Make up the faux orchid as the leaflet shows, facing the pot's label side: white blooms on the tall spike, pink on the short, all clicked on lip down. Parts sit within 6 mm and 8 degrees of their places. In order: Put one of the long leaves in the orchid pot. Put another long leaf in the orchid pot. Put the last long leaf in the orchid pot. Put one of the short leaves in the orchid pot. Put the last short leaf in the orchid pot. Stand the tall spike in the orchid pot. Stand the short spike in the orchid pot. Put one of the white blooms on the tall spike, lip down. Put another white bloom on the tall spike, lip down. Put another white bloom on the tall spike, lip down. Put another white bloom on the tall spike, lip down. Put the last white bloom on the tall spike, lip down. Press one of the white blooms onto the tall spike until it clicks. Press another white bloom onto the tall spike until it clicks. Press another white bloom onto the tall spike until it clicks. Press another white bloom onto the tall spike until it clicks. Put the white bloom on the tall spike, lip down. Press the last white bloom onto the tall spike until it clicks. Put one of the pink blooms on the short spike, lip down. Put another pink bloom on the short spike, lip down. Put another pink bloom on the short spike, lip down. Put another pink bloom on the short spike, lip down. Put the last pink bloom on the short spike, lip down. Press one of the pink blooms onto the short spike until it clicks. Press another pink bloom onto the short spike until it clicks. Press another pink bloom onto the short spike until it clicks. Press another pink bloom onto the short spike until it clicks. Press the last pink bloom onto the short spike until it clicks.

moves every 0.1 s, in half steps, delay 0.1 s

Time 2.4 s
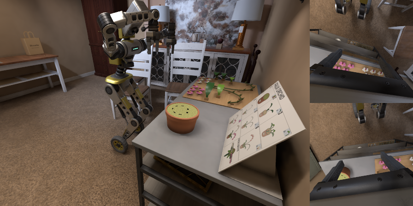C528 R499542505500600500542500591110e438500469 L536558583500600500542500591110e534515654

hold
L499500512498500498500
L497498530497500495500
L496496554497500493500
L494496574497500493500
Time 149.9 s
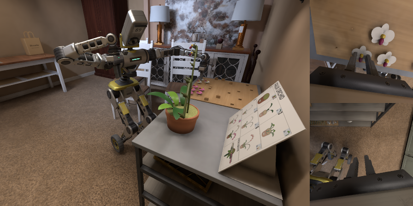C528 R446573465510599489470493405019e372540462 L617618595500600500451500413026e558557636

hold
hold
hold
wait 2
L500480500
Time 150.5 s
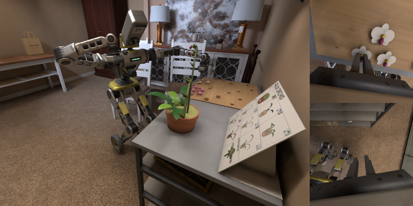C528 R446573465510599489470493405019e372540462 L617618595500600500451500413010e558557636

L498458498500498498500
L490438479500496492500
L481432457499496487500
L471442436497494485500
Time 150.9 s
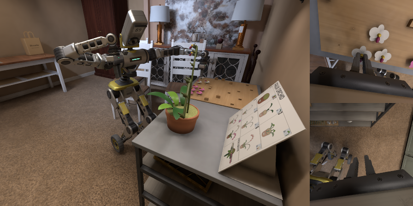C528 R446573465510599489470493405019e372540462 L615609592504600500452501412010e557556637

L465460420496492483500
L458472413496492483500
L457476410496492483500
L457480410496492483500e512474474
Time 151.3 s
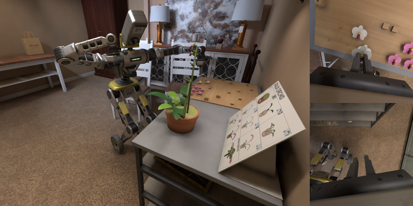C528 R446573465510599489470493405019e372540462 L607600575517599498458505410010e558554635

L457480410496492483500e516472465
L457478410496492483500e518472457
L454480412495494485500
L456476412496494483500
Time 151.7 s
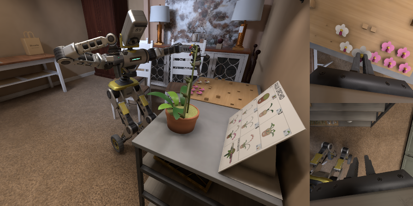C528 R446573465510599489470493405019e372540462 L598596556530595496464508407010e561548626

L455476416496492483500
L461478426495494485500
L468482440495494487500
L479488456496496491500
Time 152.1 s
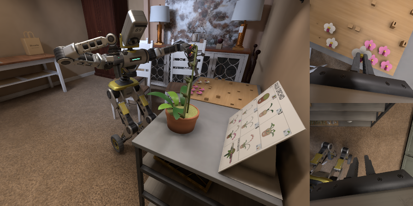C528 R446573465510599489470493405019e372540462 L588590538542590495470508405010e564542613

L486494472497498493500e501484476
L494498488499498496500
hold
hold
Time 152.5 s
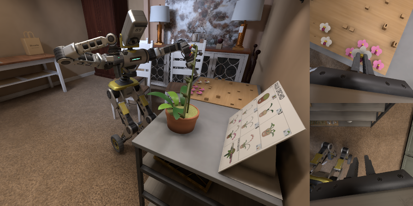C528 R446573465510599489470493405019e372540462 L586590534546589494472508404010e564540610

hold
hold
L500498500
R500494500e497490503 L500494500
R500484500e497480503 L500484500e500484502
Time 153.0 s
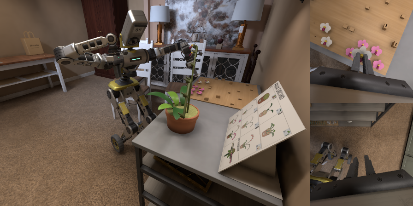C528 R446573465510599490470493405019e372539463 L586589534545589494472509404010e564540610

R500470500e500470500 L500472500e500470502
R500460500e500462500 L500460500e500460500
R500452500e500456500 L500452500e500456500
R500448500e502452500 L500446500e500454500
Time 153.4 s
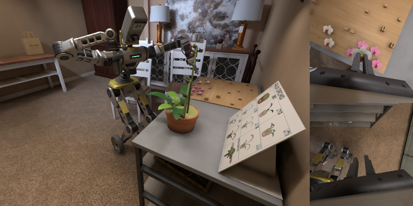C528 R446564465510599489470493405019e372531463 L586581535546589494472509405010e564532610

R500450500e502452500 L500448500e500454500
R500456500e500456500 L500454500e500456500
R500458500e500458500 L500458500e500456500
R500458500e500458500 L500458500e500456500
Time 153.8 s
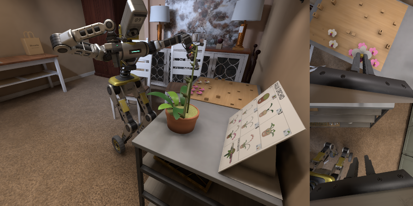C528 R446554465510599489470493405019e372522463 L586571535546589494472509404010e564523610

R500456500e500458500 L500458500e500456500
R500460500e500458500 L500460500e500458500
R500460500e500458500 L500460500e500458500
R500458500e500458500 L500458500e500458500
